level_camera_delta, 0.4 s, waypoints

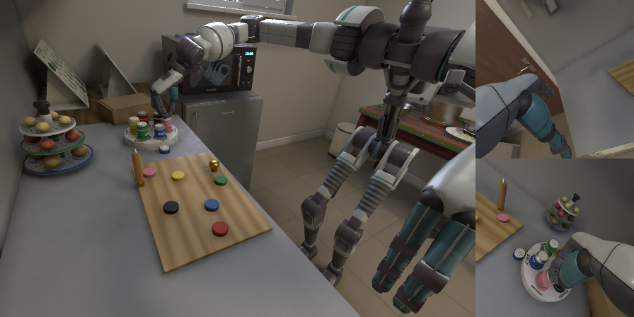R -255 375 907, 1 100 7, -86 4 -51, 0, tips 20 49 153, 30 63 154, 6 64 154. L 248 233 185, 0 100 0, 79 0 62, 119, tips 22 14 152, 30 -130 154, 6 -130 154. Base. Camera 1311, 5 53 85, 100 -10 0

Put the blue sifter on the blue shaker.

R489489449501500500500t502504499i499500500m500501500 L499499500500500500500 B500500500
